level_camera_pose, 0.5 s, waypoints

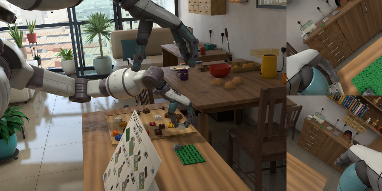R 39 174 827, 0 100 0, 98 0 21, 119, tips 21 -14 152, 30 130 154, 6 130 155. L 132 585 1385, -1 100 0, -100 -1 -5, 26, tips 22 -35 153, 33 -80 155, 9 -81 154. Base. Camera 684, -2 30 95, 100 7 0
R510544457500600500598500521119t500500500i500500500m500500500 L533646596499600500400499495026t500500500i500500500m500500500 B500500500

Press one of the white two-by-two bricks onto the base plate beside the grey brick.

L537654574499600499401499483011t503474491i498514496m499513495
